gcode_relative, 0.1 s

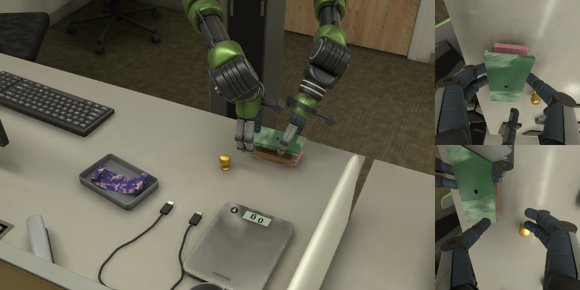R 524 -3 88, -6 9 -99, 94 -34 -9, 56, tips 0 -37 146, 12 36 147, -12 35 147. L 500 85 59, -12 -24 -96, 91 -42 -1, 60, tips 0 38 145, 12 -38 147, -12 -38 146. Base. Camera 1580 -72 907, -78 -1 -62, -1 100 0

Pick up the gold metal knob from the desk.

T1 G91 G1 X1.2 Y-4.9 Z0.5 A-0.6 B-4.9 C8.5 S46.3
T1 M100 (thumb) 0.0 8.1 -1.5
T1 M100 (index) 0.0 -6.7 -1.0
T1 M100 (middle) 0.0 -6.1 -1.0
T2 G91 G1 X0.0 Y0.0 Z0.0 A0.0 B0.0 C0.0 S44.0
